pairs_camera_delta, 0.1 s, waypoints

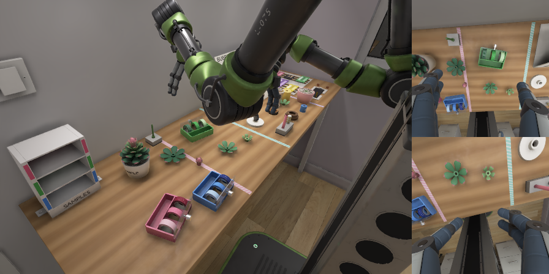R 198 -84 774, 6 84 53, 74 -39 54, 62, tips 0 -40 145, 12 39 147, -12 39 147. L -59 -184 804, -4 82 57, 74 -36 56, 126, tips 0 75 146, 12 -74 147, -12 -75 147. Base. Camera 1354, 4 -81 -58

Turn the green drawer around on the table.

R: position x=+2 y=+1 z=-3 rotation rx=+0.6 ry=+0.3 rz=+0.0 grip=+1 thumb thumb_x=+0 thumb_y=+0 thumb_z=+0 index index_x=+0 index_y=+0 index_z=+0 middle middle_x=+0 middle_y=+0 middle_z=+0 | L: position x=+2 y=+1 z=-4 rotation rx=+0.3 ry=+0.0 rz=-0.6 thumb thumb_x=+0 thumb_y=+0 thumb_z=+0 index index_x=+0 index_y=+0 index_z=+0 middle middle_x=+0 middle_y=+0 middle_z=+0 | base forward=+13 left=-18 turn_left=-3.5
